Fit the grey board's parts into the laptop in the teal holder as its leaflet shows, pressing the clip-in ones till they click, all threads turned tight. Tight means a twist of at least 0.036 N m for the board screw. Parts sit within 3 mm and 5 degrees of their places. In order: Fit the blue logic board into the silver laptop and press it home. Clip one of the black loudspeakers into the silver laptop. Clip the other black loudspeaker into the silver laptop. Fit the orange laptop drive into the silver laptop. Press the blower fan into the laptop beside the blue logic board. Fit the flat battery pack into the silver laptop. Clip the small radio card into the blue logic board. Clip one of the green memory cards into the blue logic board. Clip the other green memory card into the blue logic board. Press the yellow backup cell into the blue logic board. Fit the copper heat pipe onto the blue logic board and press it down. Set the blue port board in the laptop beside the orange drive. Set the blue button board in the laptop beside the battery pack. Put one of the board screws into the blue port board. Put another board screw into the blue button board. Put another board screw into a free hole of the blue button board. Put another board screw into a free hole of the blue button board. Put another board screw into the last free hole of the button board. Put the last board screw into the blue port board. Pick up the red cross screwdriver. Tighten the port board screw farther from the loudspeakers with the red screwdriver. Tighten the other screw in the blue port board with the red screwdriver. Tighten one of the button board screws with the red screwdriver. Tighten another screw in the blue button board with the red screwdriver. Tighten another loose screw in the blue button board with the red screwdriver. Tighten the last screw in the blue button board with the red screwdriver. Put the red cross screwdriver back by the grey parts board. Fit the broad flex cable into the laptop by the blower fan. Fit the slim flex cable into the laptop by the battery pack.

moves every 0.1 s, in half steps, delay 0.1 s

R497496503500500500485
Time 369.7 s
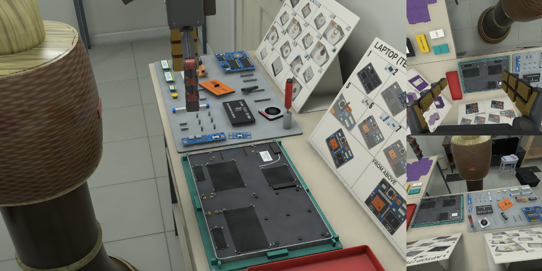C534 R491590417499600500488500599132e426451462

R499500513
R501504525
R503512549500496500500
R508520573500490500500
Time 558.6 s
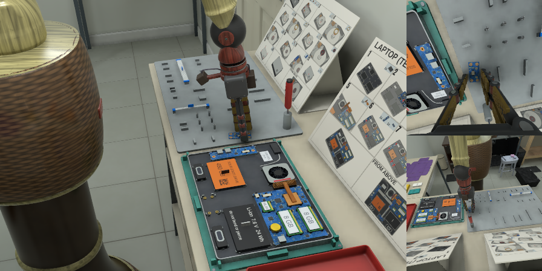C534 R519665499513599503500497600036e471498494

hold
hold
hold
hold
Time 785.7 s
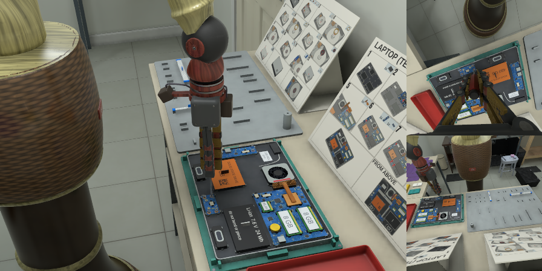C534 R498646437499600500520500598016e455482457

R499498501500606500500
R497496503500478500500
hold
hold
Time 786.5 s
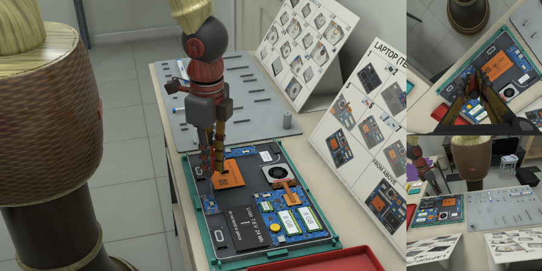C534 R498646437499600500548500588016e455482458

R493484499500470500500
R492486500500452500500
R493494502500434500500
R494496500500422500500
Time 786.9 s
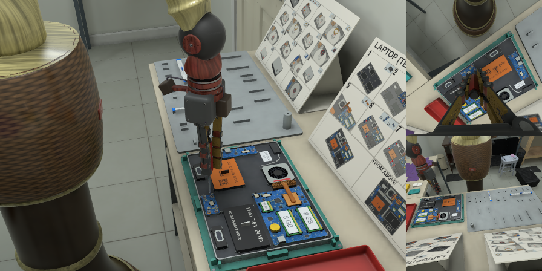C534 R497644437500600500529500596016e453481458

R496496499499416499500
R494496500499414499500
R493496502499414499500
R493496502500414500500
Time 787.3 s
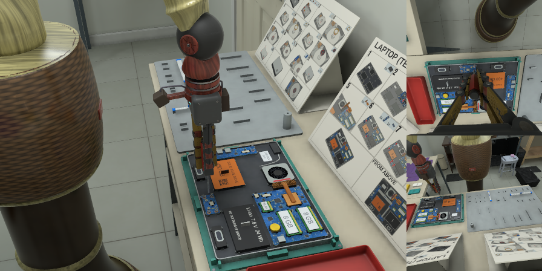C534 R496644437500600500472500596016e453480457

R494496500500414500500
R494496500499414499500
R494494500499414499500
R493494502499414499500
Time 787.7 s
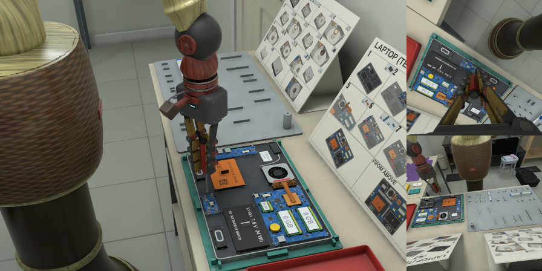C534 R495644436500600500421500562016e452480457

R494494500500420500500
R494496500500430500500
R494496500499444499500
R494496500499456499500
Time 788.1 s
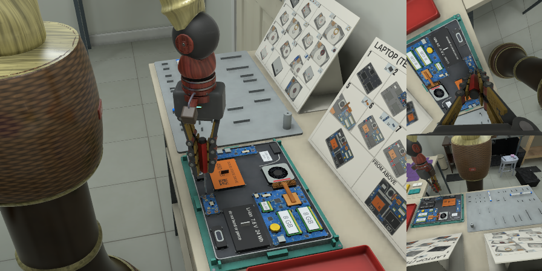C534 R495643436500600500400500510016e452480457

R494496500500466500500
R496496502500476500500
R496496502500484500500
R496496502500490500500
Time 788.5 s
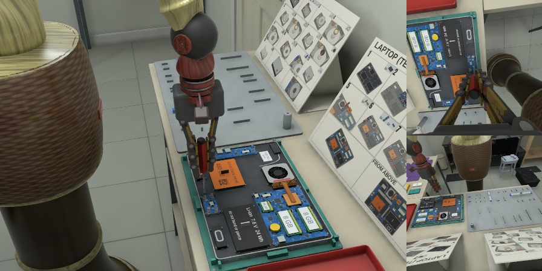C534 R494643436500600500401500484016e451480457

hold
R499496501499498499500
hold
hold
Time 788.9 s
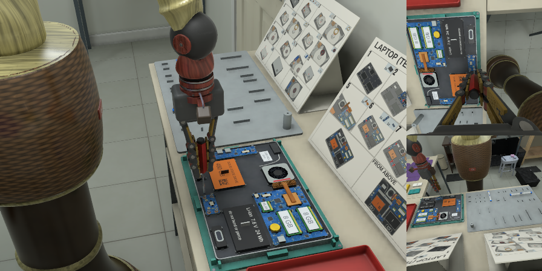C534 R494643436500600500402500479016e451479457

hold
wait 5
R494502503
R494506503
R494506503
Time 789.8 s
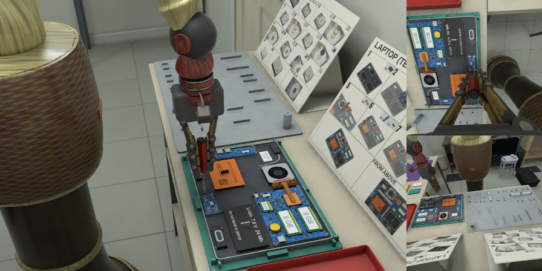C534 R494643436501600500402501479016e451480457

R497502503
R499500501
hold
hold
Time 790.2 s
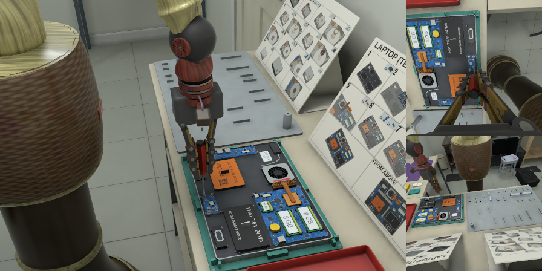C534 R494645436501600500402501479016e452481457

R499496504
R496496504
R493498502
R494500500
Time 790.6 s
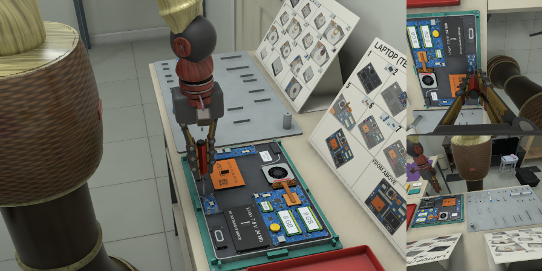C534 R494645436501600500402501479016e452480457

R497500500501506501500
R499500501500544503500
R497498503501584501500
R497498503500604500500
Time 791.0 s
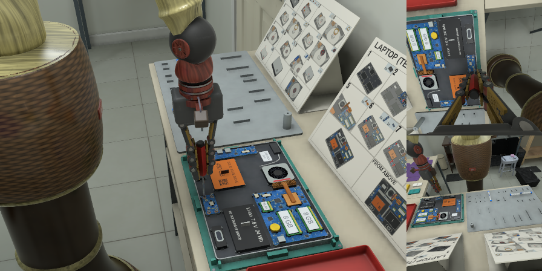C534 R494645436500600500400500490016e452481457

R496498502500608500500
R497498503501608501500
R497498503501608501500
R497498503501608501500
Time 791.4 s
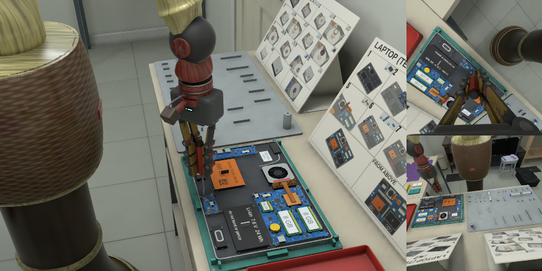C534 R494645436501600500421501562016e452481457

R496498502503608500500
R496498502501608499500
R497498503501610501500
R497498503501610501500
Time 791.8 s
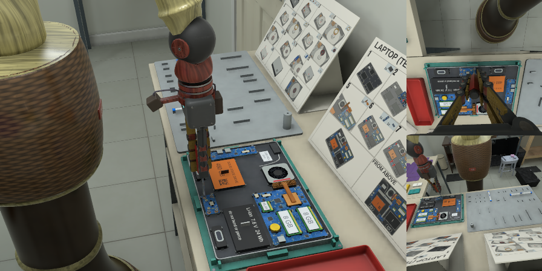C534 R494645436501600500487500599016e452481457

R497498503501608501500
R497498503501608501500
R499498501501608501500
R499498501503608500500
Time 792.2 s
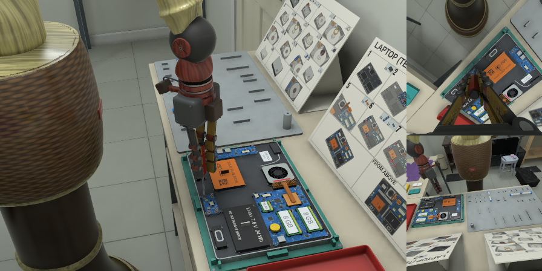C534 R494645436501600500560500580016e453481457

R496498502501608499500
R497498503500610500500
R499496501501610501500
R499496501501608501500
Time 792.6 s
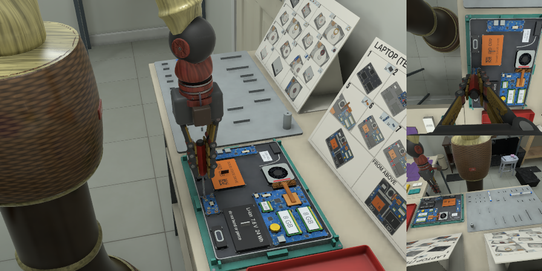C534 R494645436501600500599499514016e453481457

R497496500503608500500
R496496502501608499500
R496496502500608500500
R497496503501608501500
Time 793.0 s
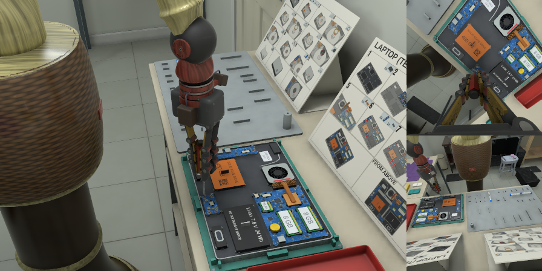C534 R494645436501600500581500441016e452481456

R499496501501610501500
R499498501501610501500
R496496502501602501500
R496490502500564500500
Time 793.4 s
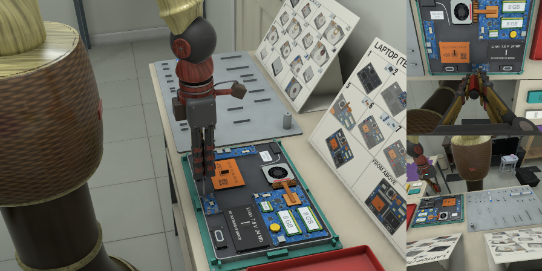C534 R494645436500600500515500401016e453481456

R496482502500518500500
R497484503499460501500
R499490501500416500500
R499498501500394500500
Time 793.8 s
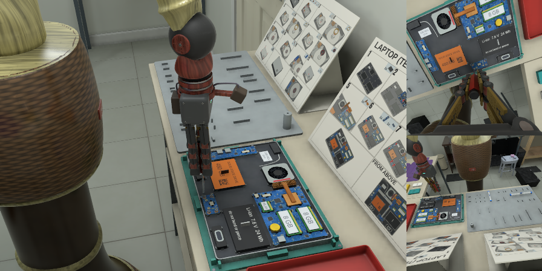C534 R494643436500600500498500400016e452479457

R500498500500392500500
R499496501499392499500
R497496503499392499500
R497496503499390499500
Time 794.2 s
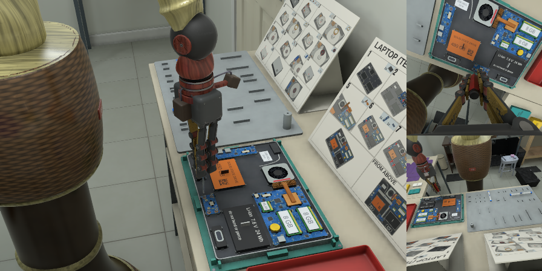C534 R494643436500600500568500427016e452479457

R497496503499390501500
R497496503500390500500
R497496503500392500500
R496498502499392499500
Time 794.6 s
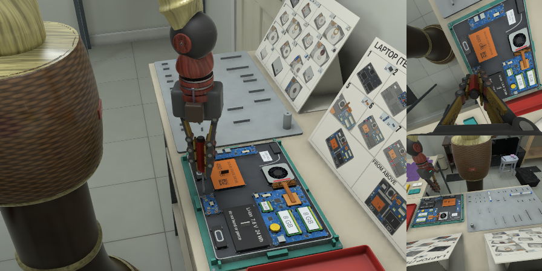C534 R494643437500600500600500496016e452479457

R497496500499390499500
R496496502499390499500
R499496501499390501500
R499496501499390501500
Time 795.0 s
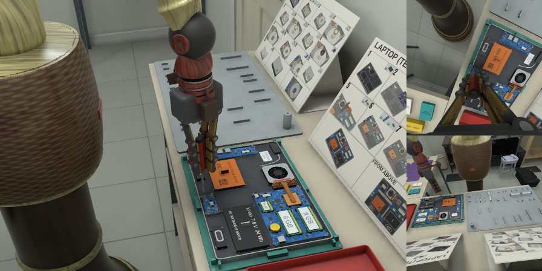C534 R493643436501600500574499568016e451479457

R499496501499390499500
R497496500499392499500
R496496502499392499500
R499496501499390499500
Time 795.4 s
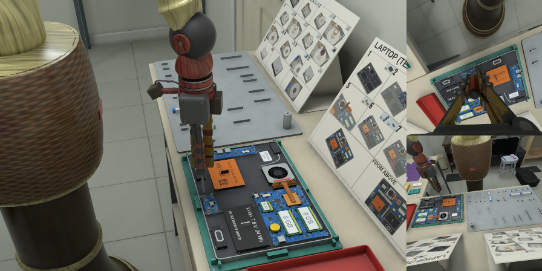C534 R493643436500600500504500600016e451479457

R499496501499390499500
R499496501497390500500
R497496500499390501500
R497498500499390501500
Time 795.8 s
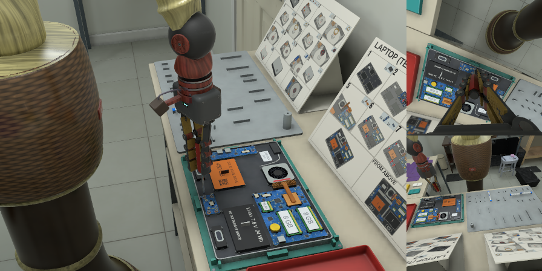C534 R494643436501600500432500574016e451479457

R499496501499398499500
R499496501499434499500
hold
R497496503500496500500
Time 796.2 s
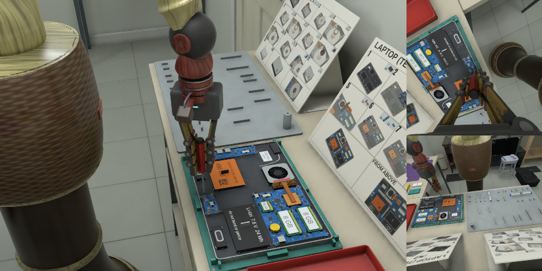C534 R494643436500600500401500516016e451479457

hold
hold
R497498500
hold
hold
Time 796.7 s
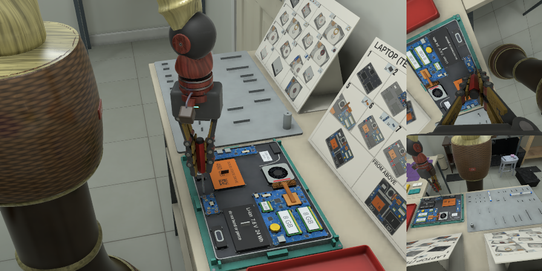C534 R494643436500600500401500514016e451479457

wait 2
R499500501
R500504503
R500506503
hold
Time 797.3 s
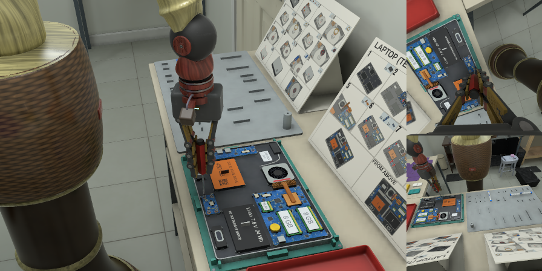C534 R494644436500600500401500514016e452480457

R497500500
hold
R497498503
R499498504
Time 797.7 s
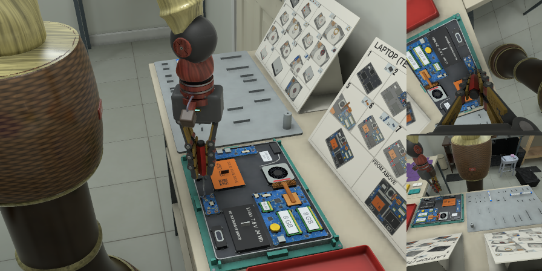C534 R494645436500600500401500514016e452481457

R496498504
R494498503
hold
R497500500500506500500
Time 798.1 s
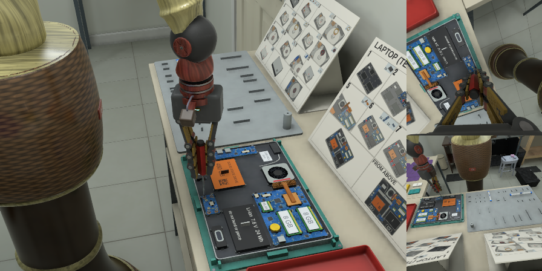C534 R494645436500600500401500514016e452481457

R499500501500542500500
R499498501501584501500
R497498503501606499500
R497498503501610499500
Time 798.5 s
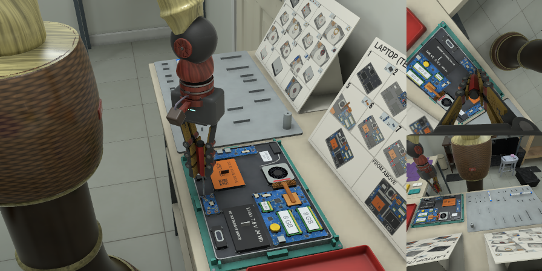C534 R494645436500600500414500551016e452481457

R497498503501608499500
R499498501503608500500
R499498501503610500500
R497498503503610500500
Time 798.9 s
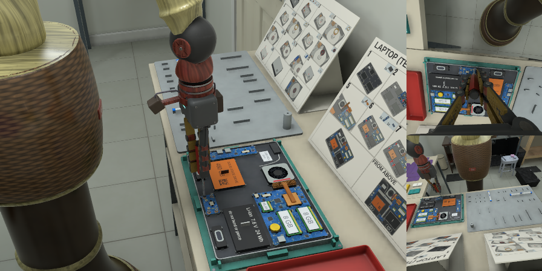C534 R494645436500600500474500597016e452481457

R499498504500608500500
R499498504500608500500
R499498501503610500500
R499498501504610498500
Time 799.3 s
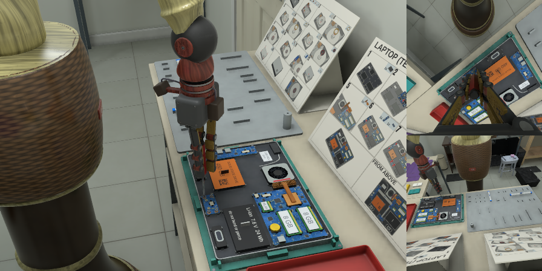C534 R494645437500600499550501587016e453481457

R499498501501610499500
R499496504500610500500
R499496504500610500500
R499496501501610499500
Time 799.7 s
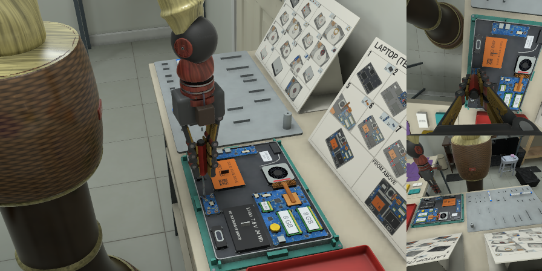C534 R494645437500600499597500525016e453481457

R499496501501608499500
R499496501501608499500
R499496501501610499500
R499496501501610499500
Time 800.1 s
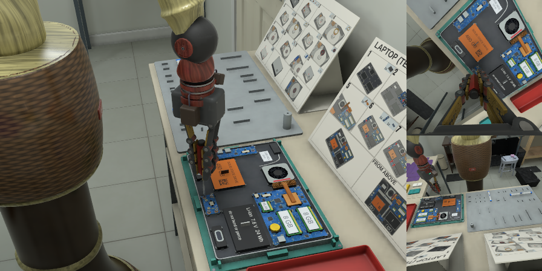C534 R494645436500600500587500450016e453481457

R499496501501610499500
R499496501501608499500
R499496501501608499500
R499496501501602499500
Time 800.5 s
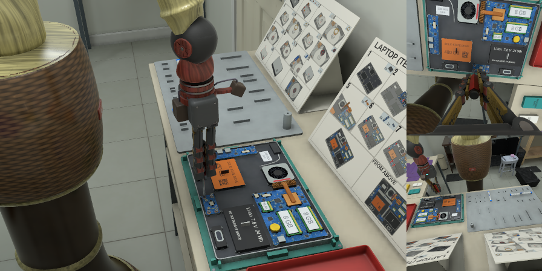C534 R494645436500600500526500403016e453481457

R499488501501566499500
R499482501500520500500
R499484501500462500500
R497492503500416500500
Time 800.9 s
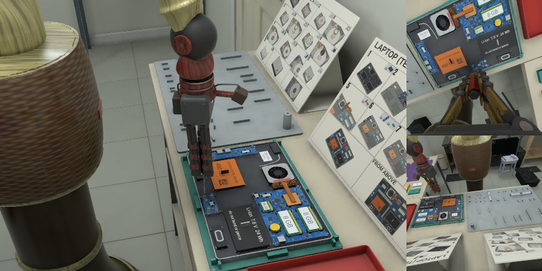C534 R494643436501600500491500400016e452480457

R497498503500394500500
R497498503500390500500
R497498503500392500500
R499496501499392499500
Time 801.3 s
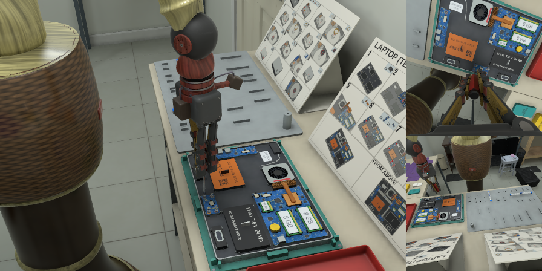C534 R494643437500600500561500421016e452479457

R496496502499390499500
R496496502499390499500
R496496502499392501500
R499496501499392501500
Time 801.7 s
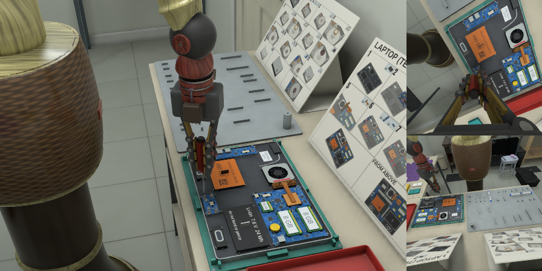C534 R494643437501600500599499487016e452479457

R499496501499390499500
R499496501499390499500
R496496502499390499500
R496496502500390500500
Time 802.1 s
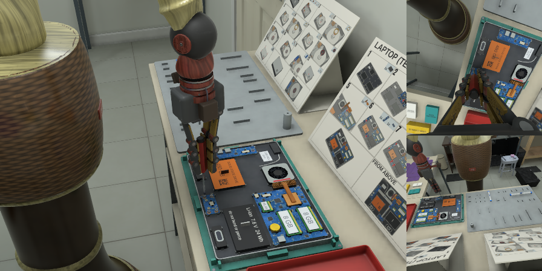C534 R494643436500600500580500561016e451479457

R496496502500390500500
R499496501497390500500
R499498501497392500500
R499498501499392499500
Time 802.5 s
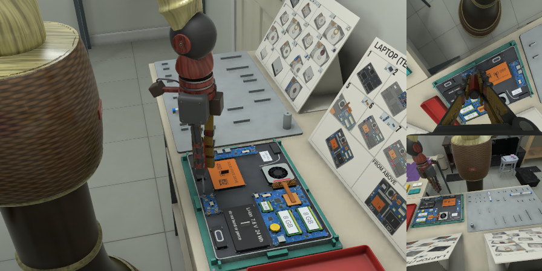C534 R494643436500600500513500599016e451479457

R499496501500390500500
R497496500499390499500
R497496500499390499500
R496496502499390499500
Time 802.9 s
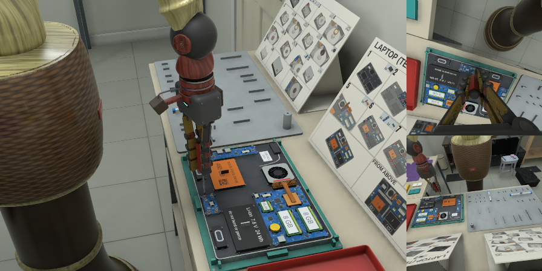C534 R494643436501600500439500580016e451480457

R497496503497390500500
R497496503499398501500
R499496501500434500500
R499496501500474500500
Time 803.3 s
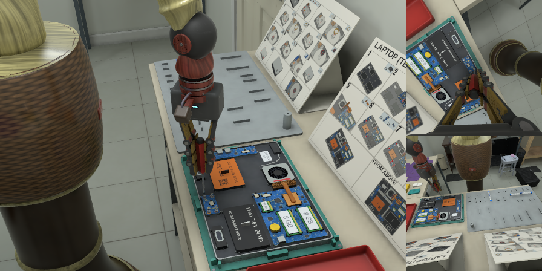C534 R494643436500600500402500518016e451480458

hold
hold
hold
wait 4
R497502500
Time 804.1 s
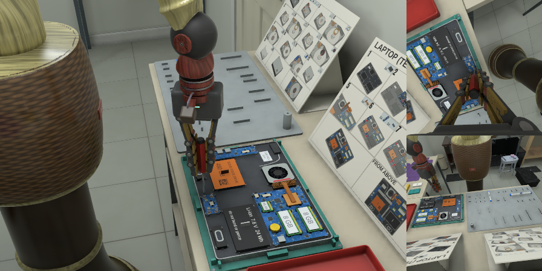C534 R494643436500600500401500513016e451480457

R499508499
R497508500
hold
R497498500
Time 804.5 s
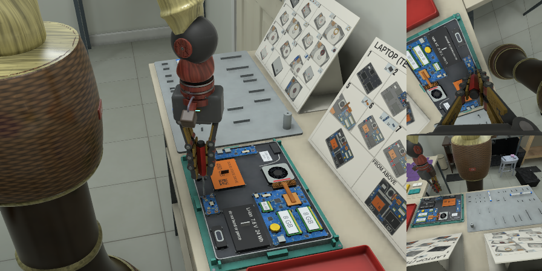C534 R494645436500600500401500513016e452481457

R499498499
R500498500
R500498503
R497498503
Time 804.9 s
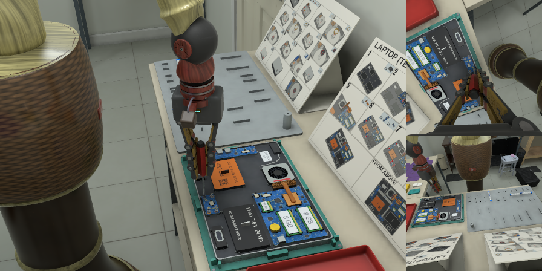C534 R494645436500600501401500513016e452481456

R494498503
R496498502
R497498500500506500500
R499498501500542500500
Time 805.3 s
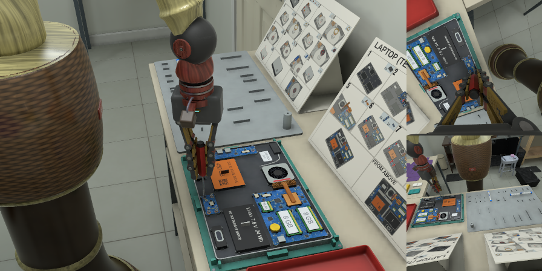C534 R494645436500600500401500514016e452481457

R499498501500584500500
R499498501500606500500
R499498501500608500500
R499498501500608500500
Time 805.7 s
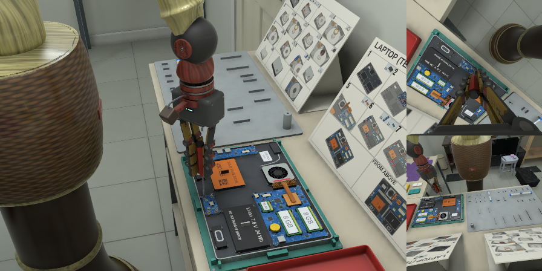C534 R494645436500600500425500566016e452481457

R497498503500610500500
R497498503501610499500
R497498503501610499500
R499498501500610500500
